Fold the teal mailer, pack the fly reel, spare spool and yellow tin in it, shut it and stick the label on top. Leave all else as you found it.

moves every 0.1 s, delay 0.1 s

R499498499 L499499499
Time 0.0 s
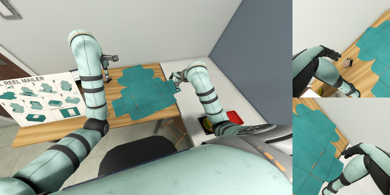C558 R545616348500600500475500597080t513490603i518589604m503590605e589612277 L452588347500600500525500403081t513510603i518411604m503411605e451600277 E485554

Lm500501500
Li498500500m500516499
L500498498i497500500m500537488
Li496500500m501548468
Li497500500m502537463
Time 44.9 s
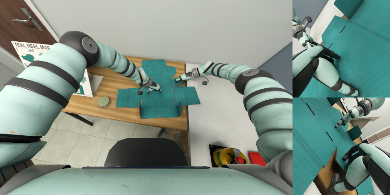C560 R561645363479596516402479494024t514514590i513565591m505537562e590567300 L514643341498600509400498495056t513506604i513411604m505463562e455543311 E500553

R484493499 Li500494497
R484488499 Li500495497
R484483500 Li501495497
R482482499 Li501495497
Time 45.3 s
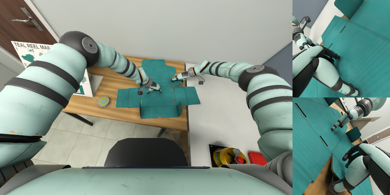C560 R554642362479596516402480494025t513513591i513565591m505537562e591562301 L514643341498600509400498495056t513507604i513411604m505463562e455543311 E500553

R480484499 Li501495497
R478487499 Li501495497
R475491499 Li501495497
R474496499 Li501495497
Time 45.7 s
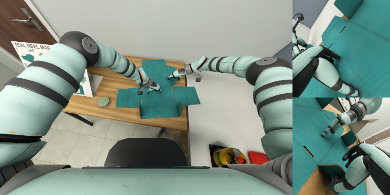C560 R546635362479596516402480494025t513513591i513565591m505537562e591556302 L514643341498600509400499495057t513507604i513412604m505463562e455543311 E500553

R474501499 Li501495497
R475507500 Li501495497
R478512500 Li501495497
R483514499t499500499 Li501495497
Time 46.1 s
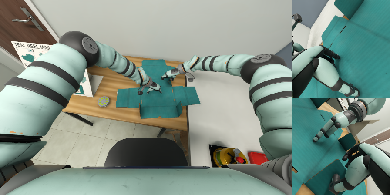C560 R534636362479596516402480494025t513513591i513565591m505537562e587556304 L514643341498600509400499495057t513507604i513412604m505463562e455543311 E500553

R487515499 Li501496497
R491514500 Li501496497
R494511500t501500500 Li501496497
R497506500 Li501496497
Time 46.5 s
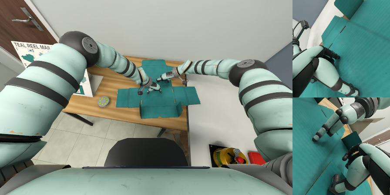C560 R529642362479596516402480494025t513513590i513565591m505537562e582562305 L514643341498600509400499495056t513507604i513412604m505463562e455543311 E500553

R499501499 Li501496497
R499492500t502499500 Li501496497
R501479500e507481502 Li501496497
R506464500t502499500e512468501 Lt504496500i501496497
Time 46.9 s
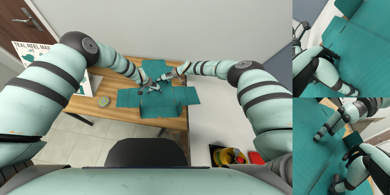C560 R528642362479596516402480494025t513513590i513565591m505537562e582561305 L514643341498600509400499495057t512507604i513412604m505463562e455543311 E500553

R509455499500501500500 Li501496497
R505459489499505500500t499500500 Li501496497
R499470475498510501500 Lt504496501i500497498
R496481458496516502500 Lt504495501i500497498
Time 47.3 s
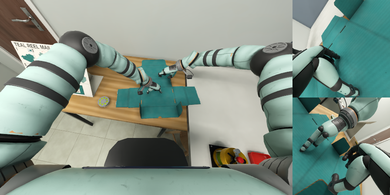C560 R531625360480596517402480498025t515513590i513565591m505537562e590545303 L514643341498600509400498495056t513506603i513411604m505463562e455543311 E500553

R495490445495521502500 Li500497498
R494499439495522502500 Lt504495501i501497498
R493505438495522502500 Li501497498
R493510439495522502500 Li501497498
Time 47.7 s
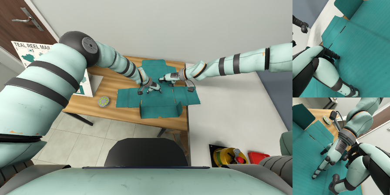C560 R528621337482597517406478528025t514513590i513565591m505537562e604536294 L514643341498600509400499495057t513507603i512412604m505463562e455543311 E500553

R493515441495521502500 Li501497498
R494520444496520502500e514546485 Li501497498
R495523448497520502500e507550488 Li501497498
R495524459497517501500e501550489 Li501497498
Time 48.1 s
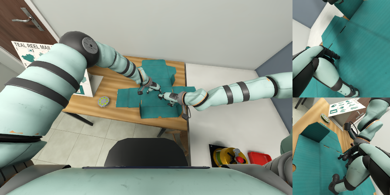C560 R525627311485598516422478558025t514513590i513565591m505537562e613551286 L514643341498600509400499495057t513507603i513412604m505463562e455543311 E500553

R496525471498512501500e497544490 Li501497498
R497524483499507500500 Li501497498
R498520492 Li501497498
R499511498 Li501497498
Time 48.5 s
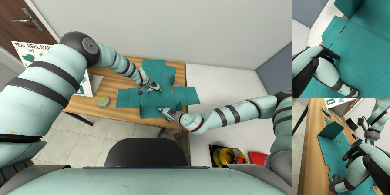C560 R524638297486598516435479573025t514513590i513565591m505537562e613570282 L514643341498600509400499495057t513507603i513412604m505463562e455543311 E500553

R500503500 Li501497498
R500500501500500500500 Li501497498
Li501497498
R500500501 Li501497498
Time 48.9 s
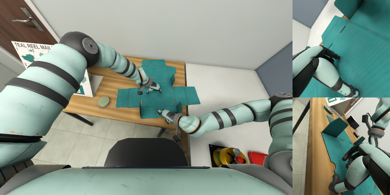C560 R524641296486598516435479573025t514513590i513565591m505537562e612573281 L514643341498600509400499495057t513507603i513412604m505463562e455543311 E500553

R500506501 Li501497498
R500512502 Li501497498
R499511503 Li501497498
R499507504 Li501497498
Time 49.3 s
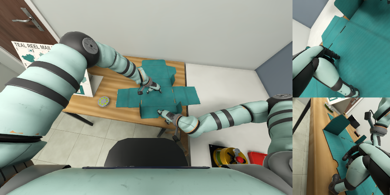C560 R524645297486598516435479573025t514513590i513565591m505537562e612574280 L514643341498600509400499495057t513507603i513412604m505463562e455543311 E500553

R499503508 Li501497498
R500502512 L499511497i501497498
R500502514e497495506 Li501497498
R499502514500500501500e497495506 L499511497i501497498
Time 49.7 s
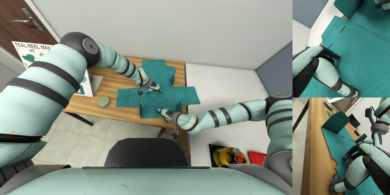C560 R524646301487598515435480573025t514513590i513565591m505537562e611574282 L514644341498600509400498495057t512507603i512412604m505463562e455543311 E500553

R499500509t499500501 L499511497
R500498505 L499511497t505495501i502497498
R499492505t497503500 Li503497498
R499485506 Li503497498
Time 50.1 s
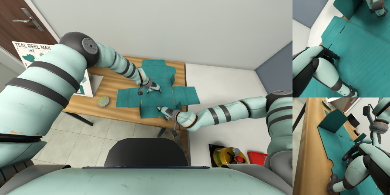C560 R524645303486598515435480574027t517511591i513565591m505537562e611572283 L514644341498600510400498495057t511507603i511412604m505463562e455543311 E500553

R499480509t495505498 Li503497498
R499478513
R498477518t494507497 Li504497498
R498481517t497503499 Li504498498
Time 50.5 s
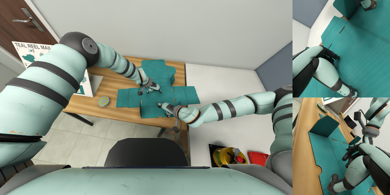C560 R524637306486598516436479573025t514513591i513565591m505537562e612567284 L514644341498600510400498495057t511507603i511412604m505463562e455543311 E500553

R499488510t500499500
Li504499499
Li503501500
Li503503502
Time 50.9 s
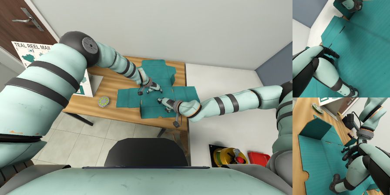C560 R524633310486598515435479573024t513514590i513565591m505537562e612562286 L514644341498600509400498495058t511507603i513410602m505463562e455543311 E500553

Li503504502
Li503505503
R499495504e498492505 Li503505503
R499484515 Li503506503
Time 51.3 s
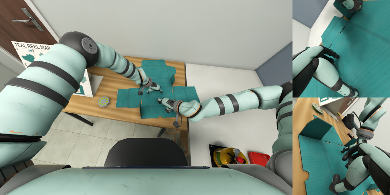C560 R524633310486598515435479573025t513513590i513565591m505537562e612562286 L514644341498600509400499495058t511507603i513410603m505463562e455543311 E500553

R500479520 Li503507503
R501485510 Li503507503
R502498495 Li503508503
R501516477 Li503509503
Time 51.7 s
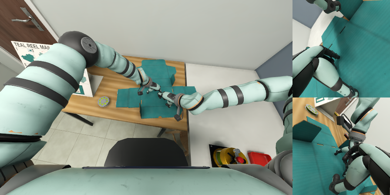C560 R524626314486598516435479573025t513513590i513565591m505537562e611554287 L515643340498600509400499495057t511507603i513411604m505463562e455543311 E500553

R500527467
R500527468e501530490 Li503509503
R499522475e500523492 Li503510503
R499516481 Li503510503
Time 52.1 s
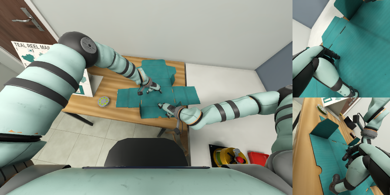C560 R524637302486598516435479573025t513513590i513565591m505537562e612566283 L515643341499600509400499495058t511508603i513412604m505463562e454543311 E500553

R499514486 Li503511503
R499515493
R500514499 Li503512503
R500510503
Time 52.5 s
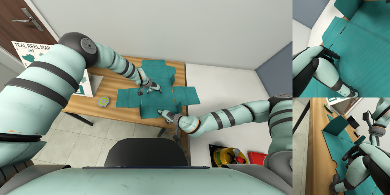C560 R524644297486598516435479573025t513513590i513565591m505537562e612574280 L515643341499600509400500495058t511508603i513412604m505463562e454544311 E500553

R499505506 Li503513504
R499502510t501500500
R499502514 Li503514504
R499502515500499500500t500500501
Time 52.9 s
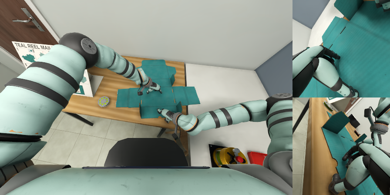C560 R524646300486598515435479573025t514513590i513565591m505537562e612574281 L515644341499600509400500495058t511508603i513413604m505463562e454544312 E500553

R499501513e496495507 Li502514504
R499500509t498500501 Li502514504
R499497507 Lt506493502
R499491506t494503500
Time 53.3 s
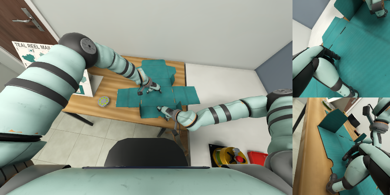C560 R524645303486598514435480573027t518511591i513565591m505537562e610572284 L515643341500600510400500495057t510509603i512414605m505463562e454544312 E500553

R499484508t493504499 Lt507493502i503514503
R499479511t492505498
R498477515t491506497
R498478519t490508496
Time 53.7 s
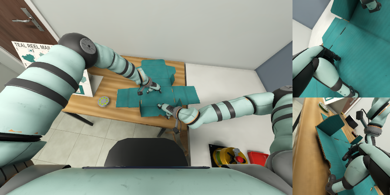C560 R524639305486598514435480573030t519508592i513565591m505537562e611568284 L515643341500600510400501495057t511510603i512416605m505463562e453544312 E500553

R498483517 Lt506493501i504511502
R499491508t501500500e498489505 Li504510502
Rt504498501
hold
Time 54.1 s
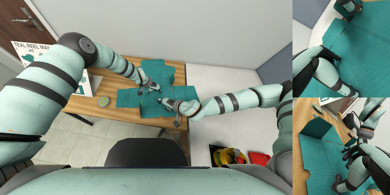C560 R524633310486598515435479573023t510515589i513565591m505537562e611561286 L515643341500600509400501495056t512509603i513417606m505463562e453544311 E500553

Li504509502
Li504509501
R499499501 Li504508501
R499490509 Li503507501
R500479519 Li503506501
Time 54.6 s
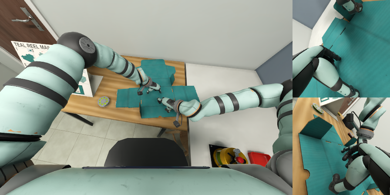C560 R524633310486598515435479573024t513514590i513565591m505537562e611561286 L515643341500600510400501495056t512509603i513417606m505463562e453544311 E500553

R500481516 Li503505501
R500490504 Li503504500
R501507486 Li503503500
R501523470500499500500 Li503502500
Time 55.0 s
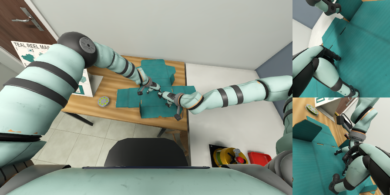C560 R524626315486598515435479573024t513514590i513565591m505537562e611554287 L515643341500600509400500495056t512508603i513416605m505463562e454543311 E500553

R500527466e502531490 Li503501500
R499524471e500527492 Li503500500
R499519478e500522492 Li503500499
R500514483e500517492 Li503499499
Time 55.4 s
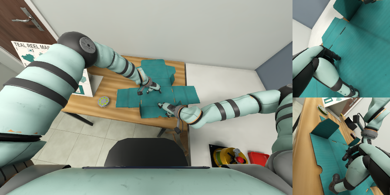C560 R524637302486598515434479572024t513514590i513565591m505537562e612566283 L515643341500600509400500495056t512508603i513416605m505463562e454543311 E500553

R500514490e499513495 Li503499499
R499515497 Li503498499
R499512502 Li503498499
R500508504 Li503498499
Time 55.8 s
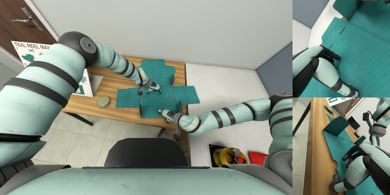C560 R524644297486598515434479572024t513514590i513565591m505537562e612573281 L514643341499600509400499495056t512507603i513414605m505463562e454543311 E500553

R500504507 Li503497499
R499502511 Li503497499
R499502516t499499501 Lt505496501i503497498
R499502517 Li503497498
